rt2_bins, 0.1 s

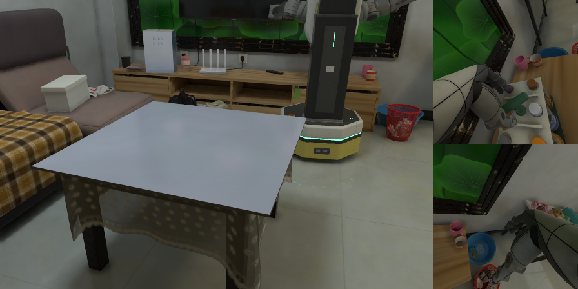R 432 -440 905, 0 0 -100, 63 -78 0, 99, tips 9 -6 134, 25 109 135, 7 108 135, -11 109 131. L 606 -83 677, 0 0 -100, -57 82 0, 61, tips 12 -13 134, 26 -90 135, 7 -91 135, -11 -44 70. Base. Camera -2353 351 1022, 90 14 -40, 16 -99 0

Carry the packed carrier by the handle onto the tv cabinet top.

0 128 128 128 128 128 128 11 128 128 128 128 128 128 128 128 128 128 128 128 117 129 140 128 128 128 68 128 128 128 128 128 128 128 128 128 128 128 128 128 128 128
